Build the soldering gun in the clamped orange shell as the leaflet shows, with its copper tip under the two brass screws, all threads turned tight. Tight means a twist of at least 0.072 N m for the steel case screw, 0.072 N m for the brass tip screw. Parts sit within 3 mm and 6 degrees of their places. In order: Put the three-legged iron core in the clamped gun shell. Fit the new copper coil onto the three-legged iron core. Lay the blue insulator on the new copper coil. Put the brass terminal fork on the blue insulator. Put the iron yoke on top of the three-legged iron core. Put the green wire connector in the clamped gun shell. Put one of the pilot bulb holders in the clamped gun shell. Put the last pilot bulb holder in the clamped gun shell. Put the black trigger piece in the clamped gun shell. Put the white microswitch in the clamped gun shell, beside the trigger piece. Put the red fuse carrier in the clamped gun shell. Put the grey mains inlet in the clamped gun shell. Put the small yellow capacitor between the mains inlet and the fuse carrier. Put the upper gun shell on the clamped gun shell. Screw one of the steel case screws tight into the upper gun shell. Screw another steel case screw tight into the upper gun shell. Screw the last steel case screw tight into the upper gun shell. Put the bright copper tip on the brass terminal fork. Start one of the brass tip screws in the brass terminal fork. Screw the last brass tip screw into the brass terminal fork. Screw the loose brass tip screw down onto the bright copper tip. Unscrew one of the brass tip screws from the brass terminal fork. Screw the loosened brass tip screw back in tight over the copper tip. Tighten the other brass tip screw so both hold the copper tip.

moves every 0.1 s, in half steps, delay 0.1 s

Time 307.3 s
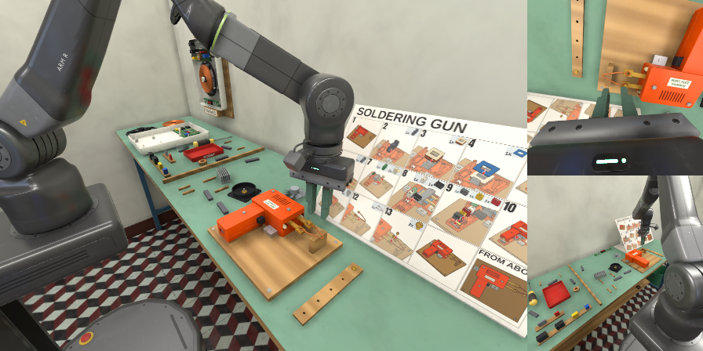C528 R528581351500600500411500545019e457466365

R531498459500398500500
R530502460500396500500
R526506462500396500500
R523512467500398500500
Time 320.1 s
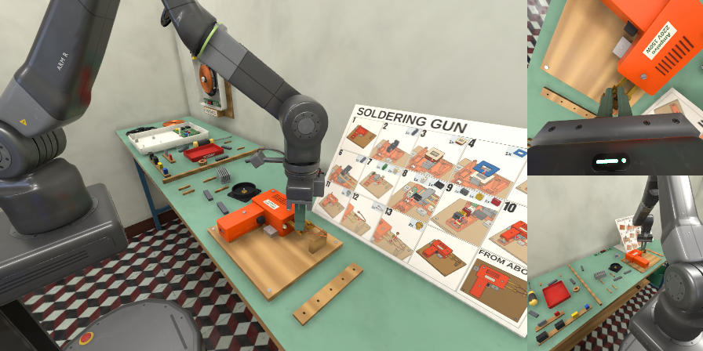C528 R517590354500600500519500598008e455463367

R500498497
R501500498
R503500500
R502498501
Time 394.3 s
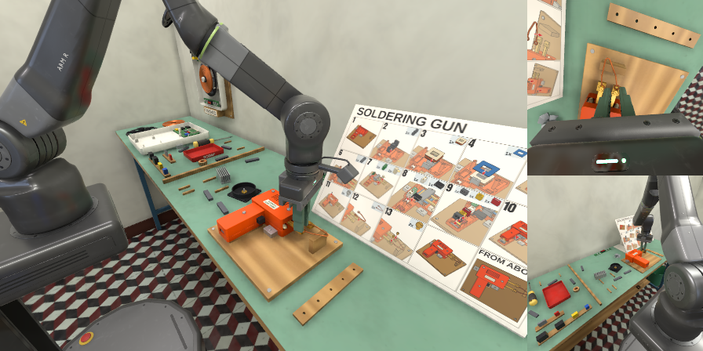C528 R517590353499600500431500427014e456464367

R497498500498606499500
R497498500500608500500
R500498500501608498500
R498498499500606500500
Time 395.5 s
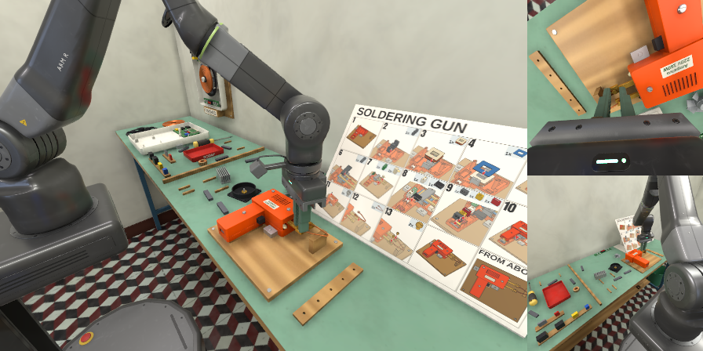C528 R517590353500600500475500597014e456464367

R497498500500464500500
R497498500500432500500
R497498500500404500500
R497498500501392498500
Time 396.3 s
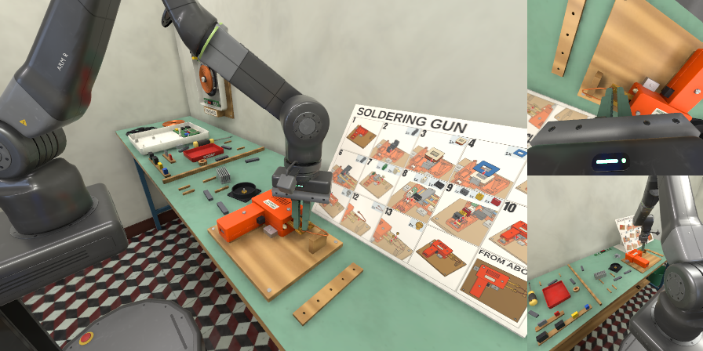C528 R517590354500600500401500514007e456464367

R498498499500388500500
R498498499500390500500
R497498500500390500500
R497498500498388499500
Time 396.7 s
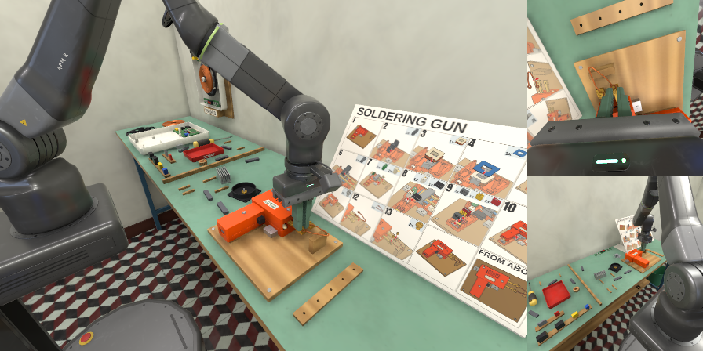C528 R517590354499600500422500438007e456464367

R497498500498388499500
R497498500500390500500
R497498500500390500500
R497498500500388500500
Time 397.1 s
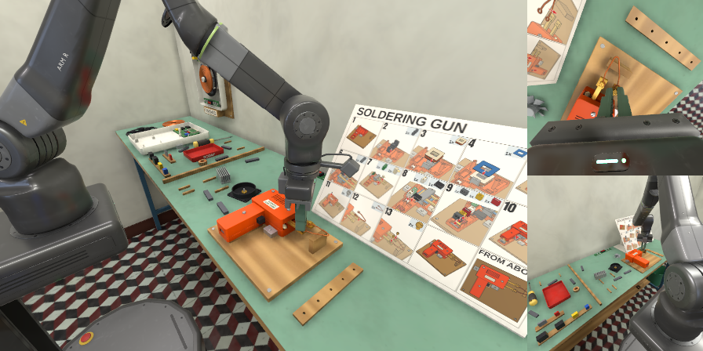C528 R517590353500600500492500400007e456464367

R497498500500388500500
R499498502500390500500
R499498502500390500500
R497498500500388500500
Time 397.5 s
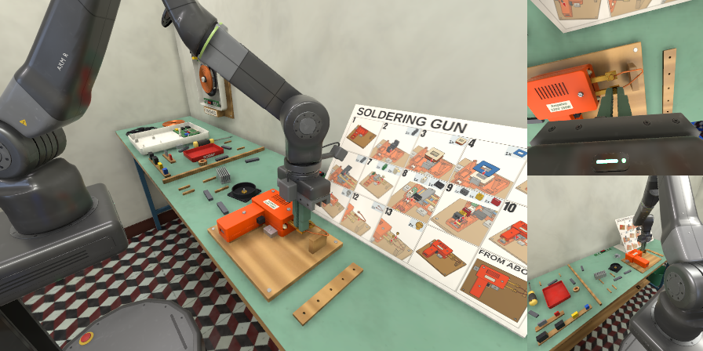C528 R518590353500600500567500426007e456464367

R497498500500388500500
R497498500500390500500
R497498500500390500500
R496498502500390500500
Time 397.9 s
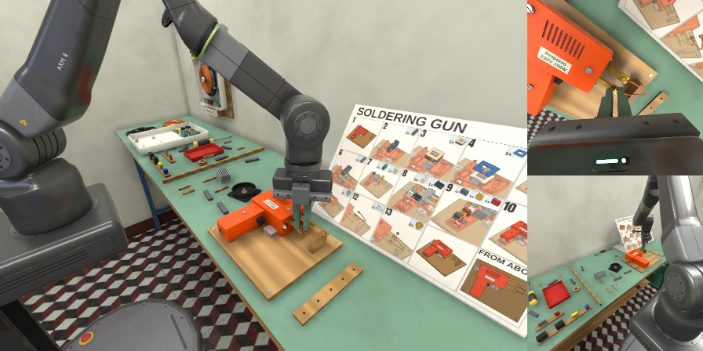C528 R518590353500600500600500498007e456464367

R496498502500388500500
R496498502500388500500
R496498502502390501500
R496498502502390501500
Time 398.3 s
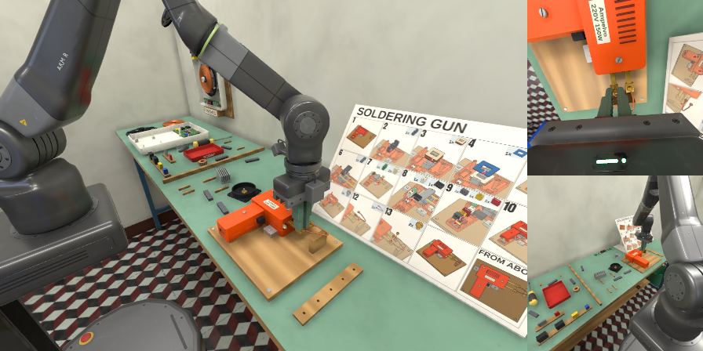C528 R517590353500600500570500571007e455464367

R497498500500396500510
R497498500500434500507
R497498500500474500500
hold
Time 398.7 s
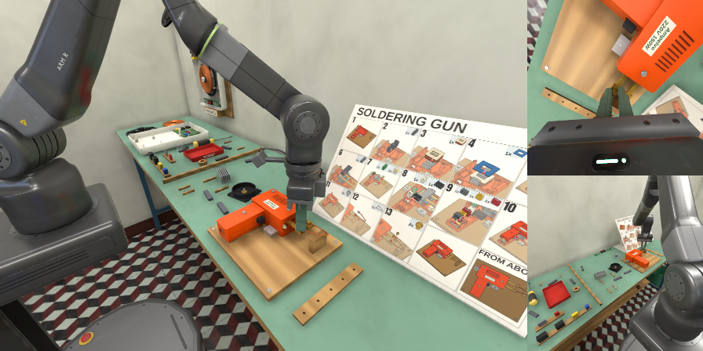C528 R517590354500600500518500598017e456464367

hold
hold
hold
hold
R497498500500546500500
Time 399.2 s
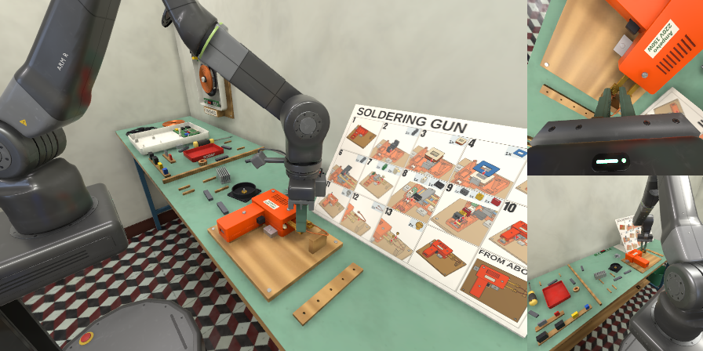C528 R517590353500600500517500599014e455464367

R497500500500592500500
R497500500501612498500
R497498500501614498500
R497496500500614500500
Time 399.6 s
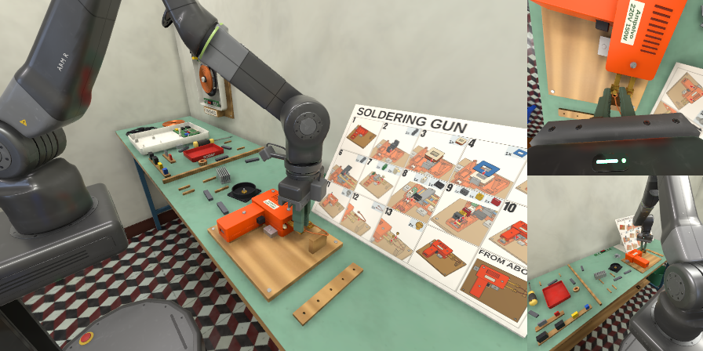C528 R517590353500600500572500569014e455464367

R499498502500614500500
R499500502500614500500
R497498500500614500500
R497498500500614500500
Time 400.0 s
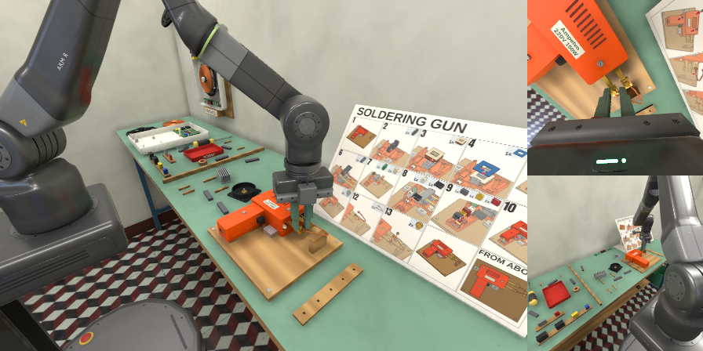C528 R517590354500600500600500492014e456464367

R497498500500614500500
R497498500500614500500
R498498499500614500500
R498498499500614500500
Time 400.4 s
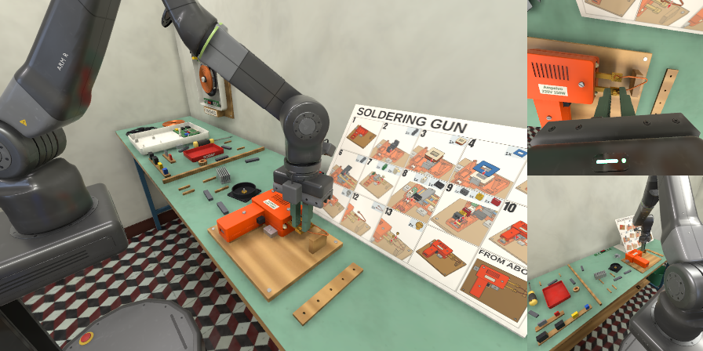C528 R517590354500600500561500421014e456464367

R497498500500614500500
R497498500500614500500
R497498500500614500500
R497498500500614500500
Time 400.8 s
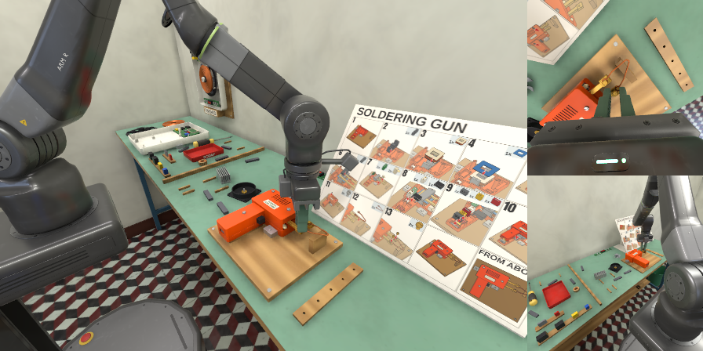C528 R517590353500600500482500402014e456464367

R497498500500614500500
R497498500500614500500
R497498500500614500500
R497498500500614500500
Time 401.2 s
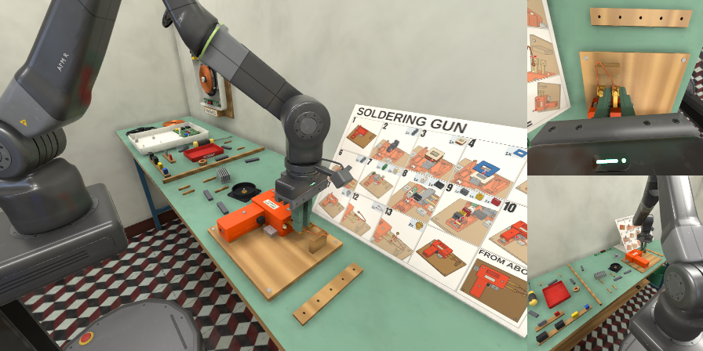C528 R517590353499600500415499448014e456464367

R497498500500614500500
R497500500498614499500
R497498500498614499500
R497498500500614500500
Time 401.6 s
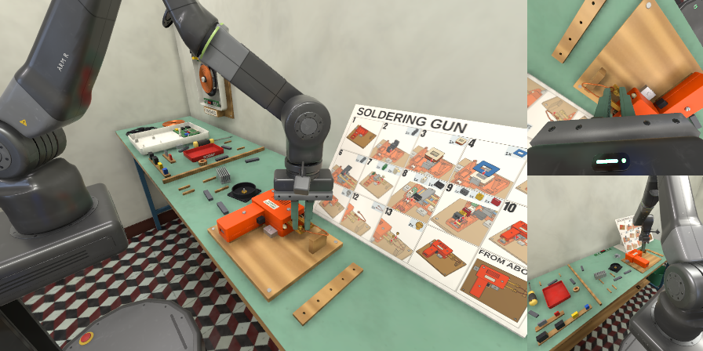C528 R517591353499600500404500528014e456464367

R498498499501614498500
R498498499500614500500
R497498500500606500486
R499498502498566499500
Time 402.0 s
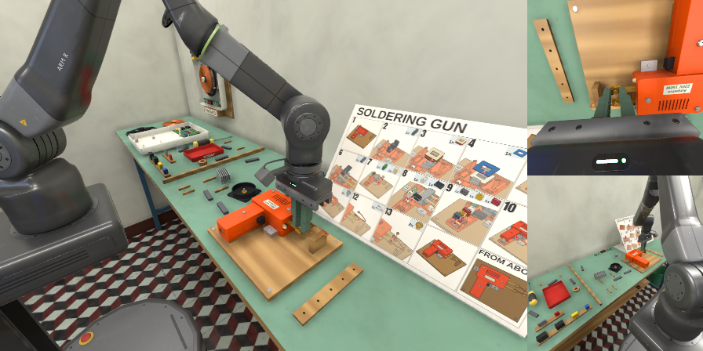C528 R517590353499600500456499590014e456464367

R497498500498520499500
R497498500500486500500
R497498500500464500500
R497498500500432500500
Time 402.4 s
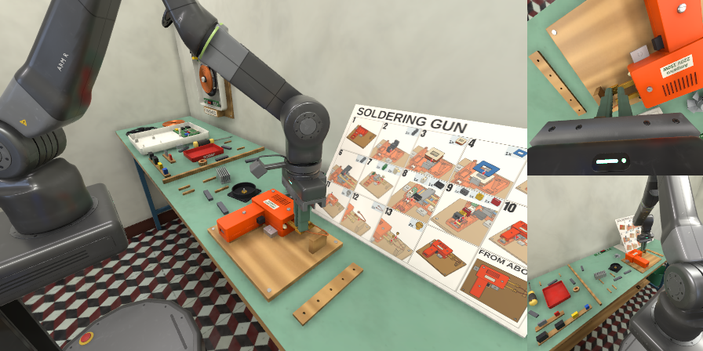C528 R517590353500600500466500594008e456464367

R497498500500404500500
R497498500500392500500
R497498500500390500500
R497498500500390500500
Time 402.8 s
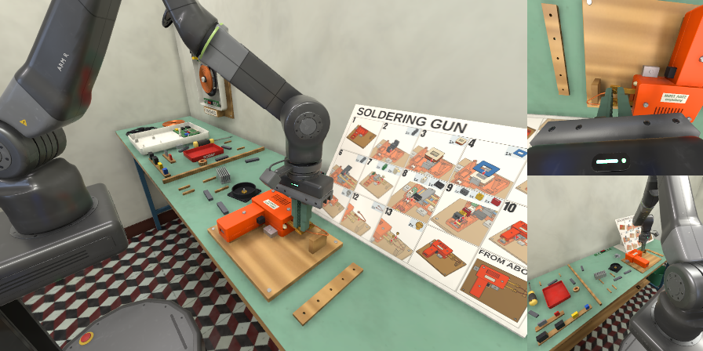C528 R517590353500600500414500551008e456464367

R498498499500390500500
R498498499500388500500
R498498499500388500500
R497498500500390500500
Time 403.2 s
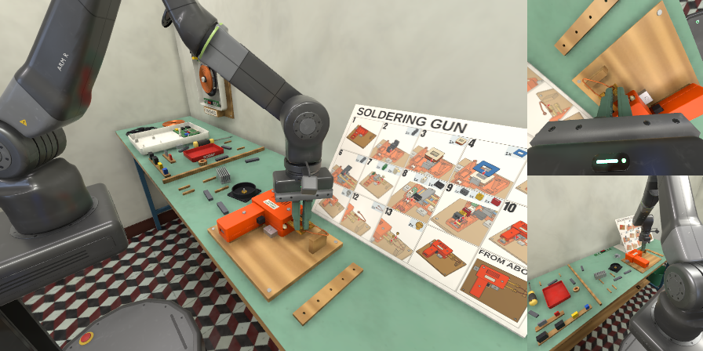C528 R517590353500600500404500473008e456464367

R497498500500390500500
R499498502500388500500
R500498500500388500500
R498498499500390500500
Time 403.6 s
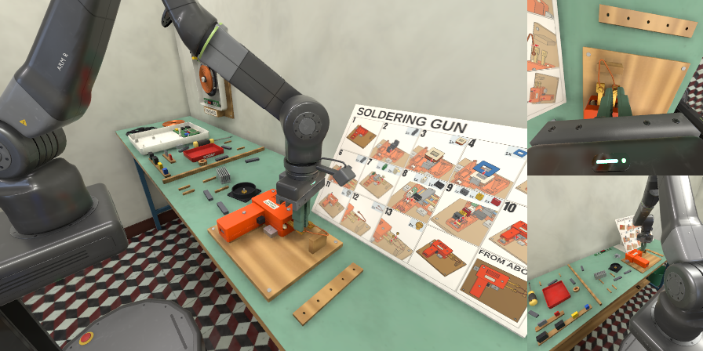C528 R517590354500600500454500411008e456464367

R497498500500390500500
R497498500500388500500
R497498500500388500500
R497498500500390500500
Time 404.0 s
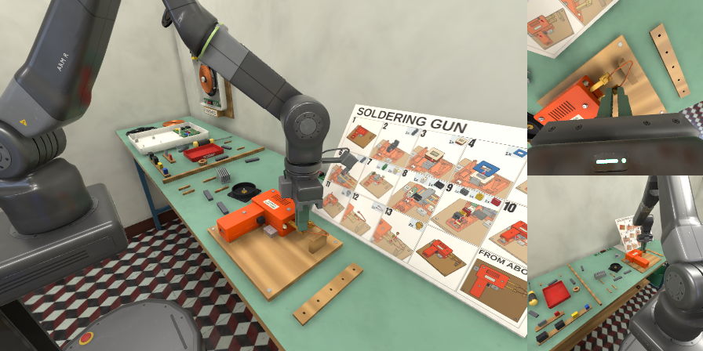C528 R517590353500600500533500406008e456464367

R497498500500390500500
R497498500500388500500
R497498500500388500500
R497498500500390500500
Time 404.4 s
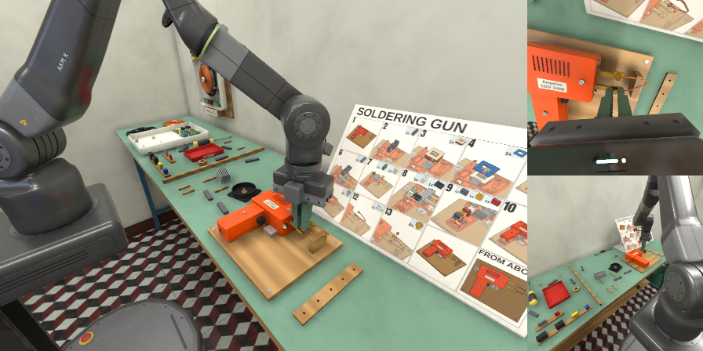C528 R517590353500600500591500460008e456464367

R497498500500390500500
R497498500501388498500
R497498500501388498500
R497498500500390500500
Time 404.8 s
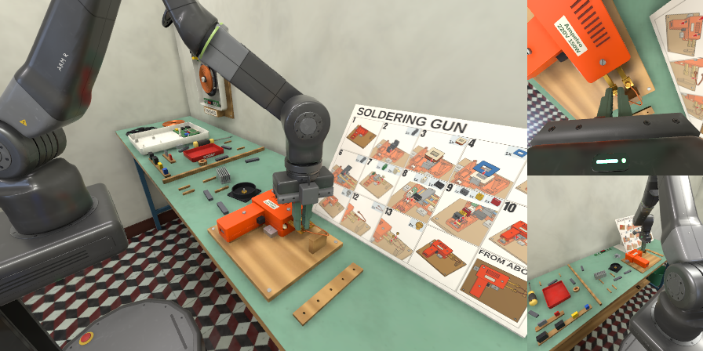C528 R517590353500600500592500539008e456464367

R497498500500390500500
R497498500500388500500
R497498500500396500510
R497498500500434500506
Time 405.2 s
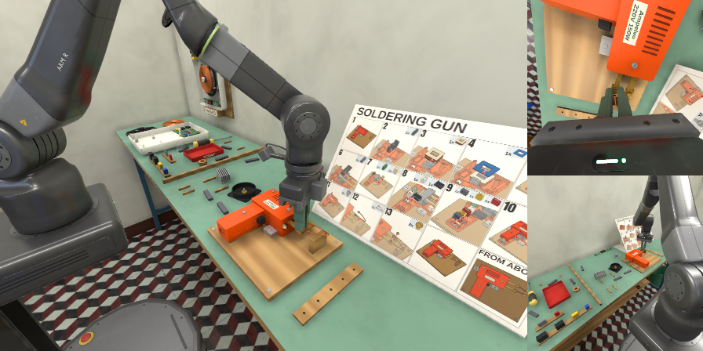C528 R517590353500600500535500594008e456464367

R497498500500474500500
hold
hold
hold
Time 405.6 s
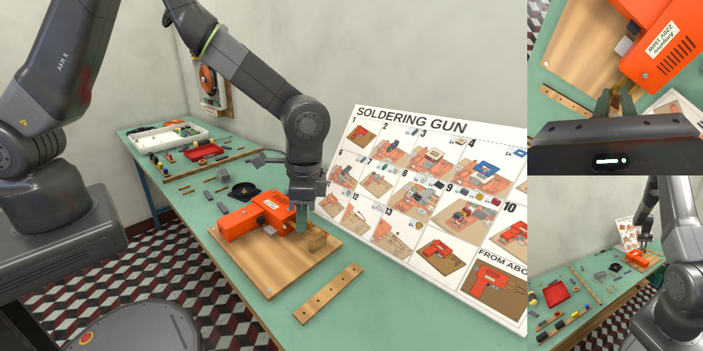C528 R517590353500600500516500599014e456464367

hold
hold
R497498500501544498500
R497498500501588498500
R497498500500606500500
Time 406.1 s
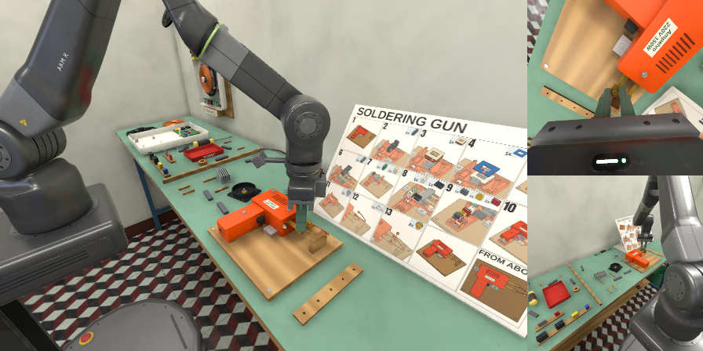C528 R517590353500600501536499593014e455464367

R499498502500606500500
R499498502500606500500
R497498500500606500500
R498498499500606500500
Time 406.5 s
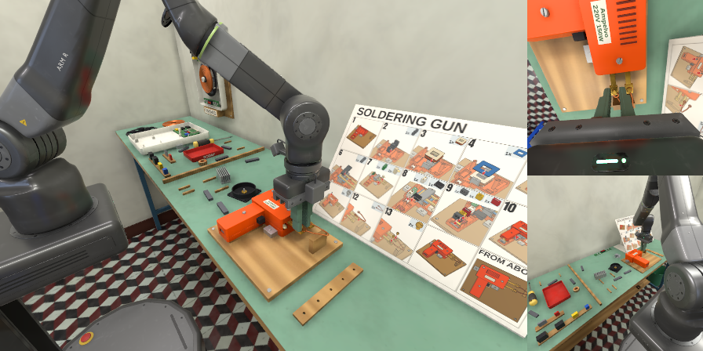C528 R517590354500600501591500541014e455464367

R497498500500606500500
R497498500500606500500
R497498500500606500500
R498498499500608500500
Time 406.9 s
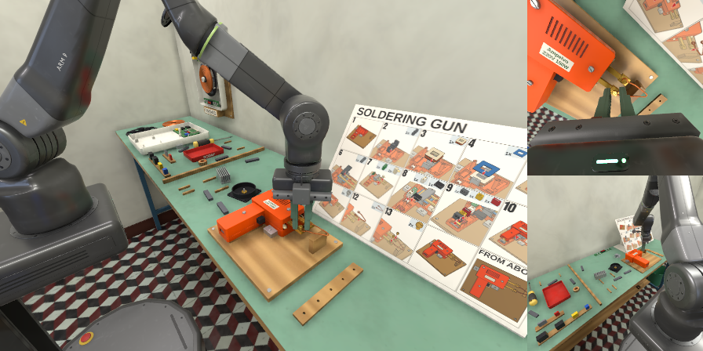C528 R517590354500600500594500465014e455464367

R497500500500608500500
R497500500500606500500
R497498500500606500500
R497498500500606500500
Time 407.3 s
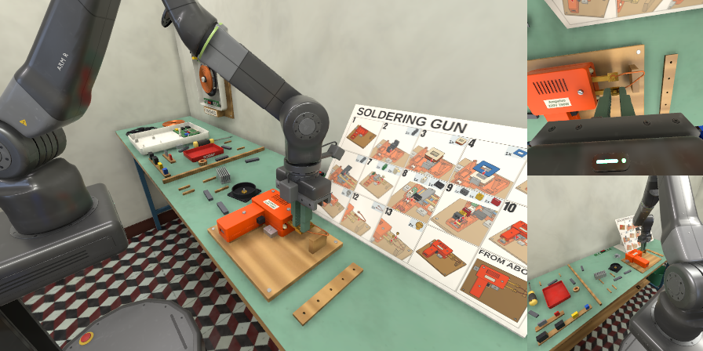C528 R517590353500600500541500409014e456464367

R497498500500606500500
R497498500500606500500
R498498499500606500500
R497498500500608500500
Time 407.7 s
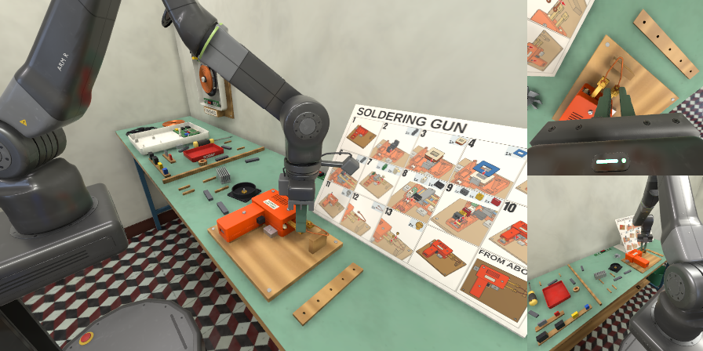C528 R517590353500600500465500406014e456464367

R497498500500608500500
R497498500500606500500
R497498500500606500500
R497498500500606500500
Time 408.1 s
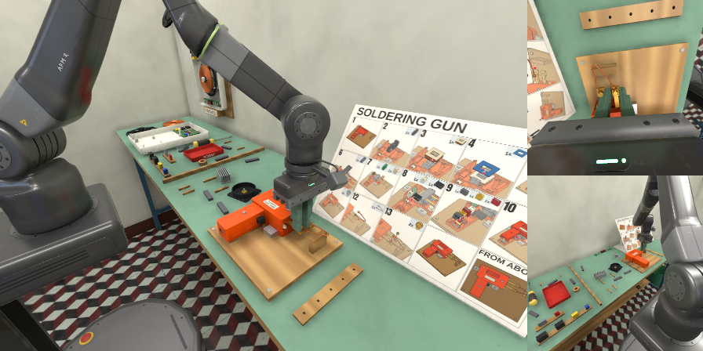C528 R517590353499600500409499459014e456464367

R497498500500606500500
R497498500500606500500
R497498500498606499500
R499498502498608499500
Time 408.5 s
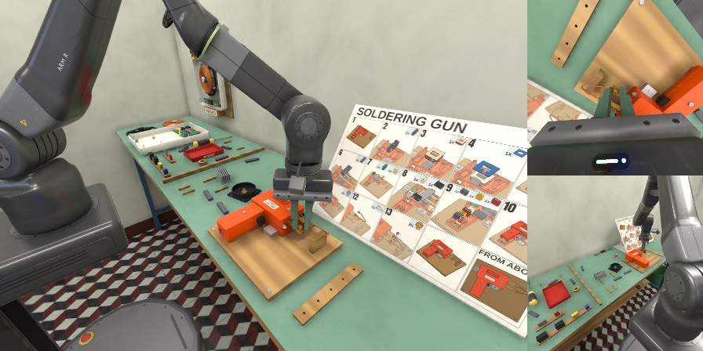C528 R517590353499600500406499535014e456464367

R499498502501608498500
R498498499501606498500
R497498498500598500486
R497498500500560500500
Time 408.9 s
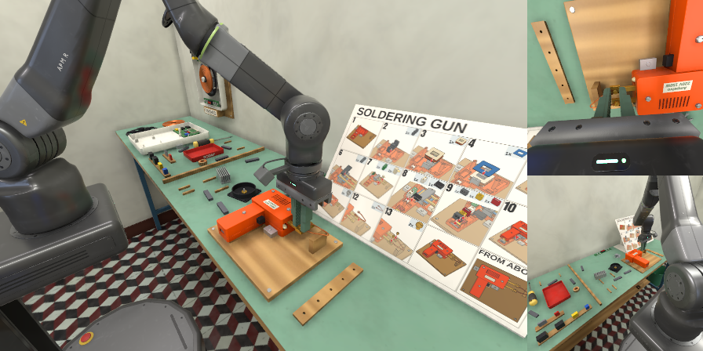C528 R517590353500600501458499591014e456464367

R499498502500518500500
R497498500500486500500
R497498500500464500500
R497498500498434499500
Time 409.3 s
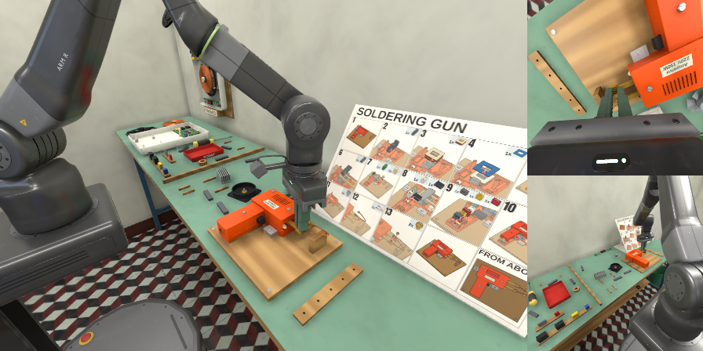C528 R517590353500600501466499594008e456464367

R497498500498406499500
R497498500500392500500
R497498500500388500500
R497498500500388500500
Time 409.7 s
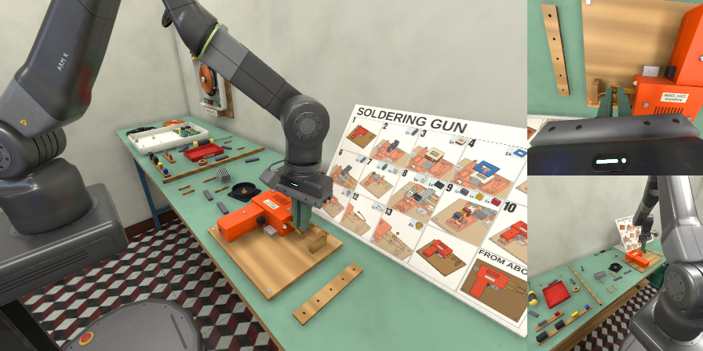C528 R517590354500600500414500552008e456464367

R497498500500390500500
R498498499500390500500
R498498499500390500500
R497498500500388500500
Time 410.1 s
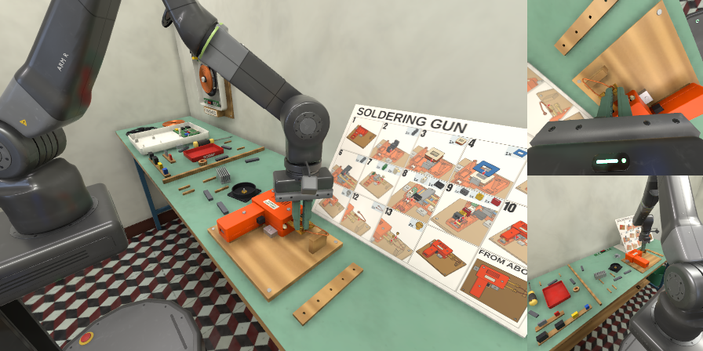C528 R517590354500600500404500473008e456464367

R497498500500388500500
R498498499500390500500
R498498499500390500500
R498498499500388500500
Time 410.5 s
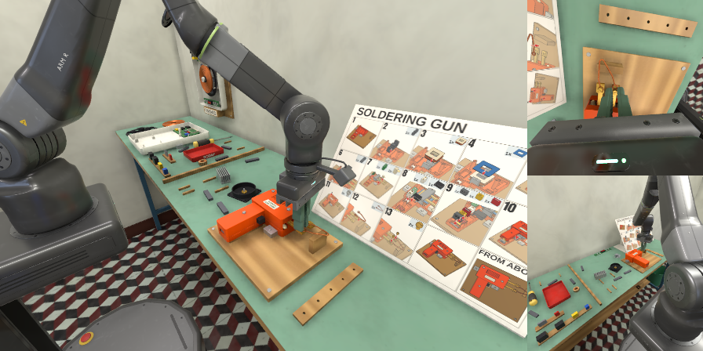C528 R517590353500600500453500412008e456464367

R497498500500388500500
R499498502500390500500
R499498502500390500500
R497498500500388500500
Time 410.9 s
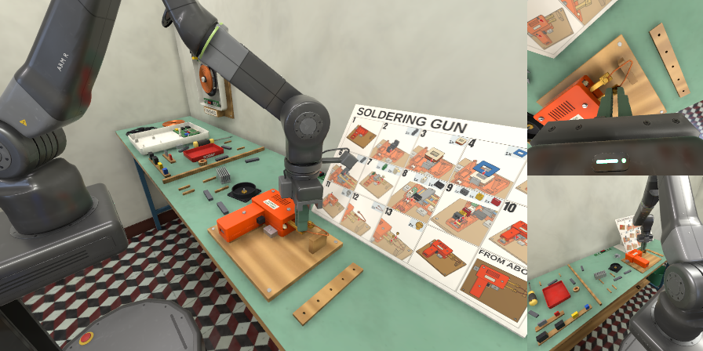C528 R518590353500600500532500405008e456464367

R497498500501388498500
R497498500500390500500
R497498500500390500500
R497498500500388500500
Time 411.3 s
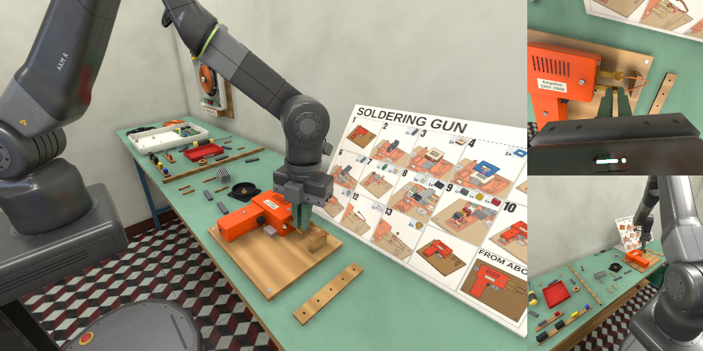C528 R518590353500600500591500459008e456464367

R497498500500388500500
R497498500500390500500
R496498502500390500500
R496498502500390500500
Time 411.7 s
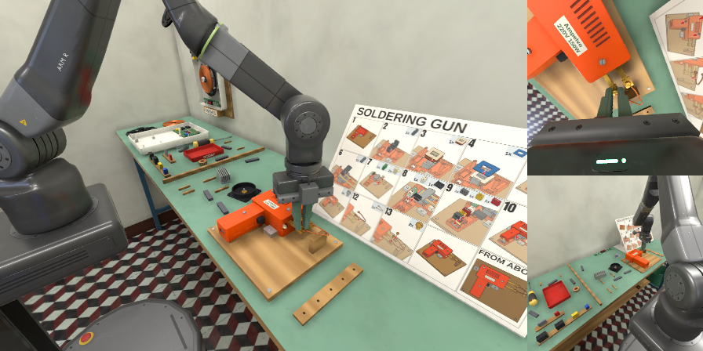C528 R518590353500600500592500538008e456464367

R497498500500388500500
R497498500502388501500
R497498500500396500510
R497498500500434500506
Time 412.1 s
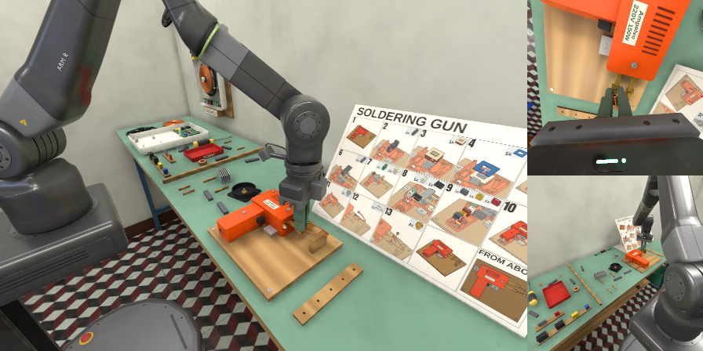C528 R517590353500600500536500593008e456464367

R497498500500474500500
hold
hold
hold
